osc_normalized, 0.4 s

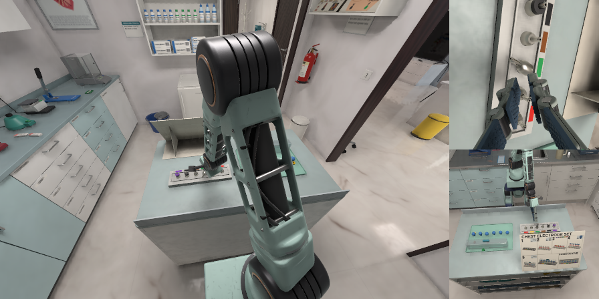R 513 134 955, 51 13 -85, 76 40 52, 15. Base. Camera 2 122 1572, 72 -11 -68, -16 -99 0

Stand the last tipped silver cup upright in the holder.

[-0.048, 0.065, -0.010, -0.368, -0.163, 0.168, 0.78, 0.000, 0.000, 0.000]
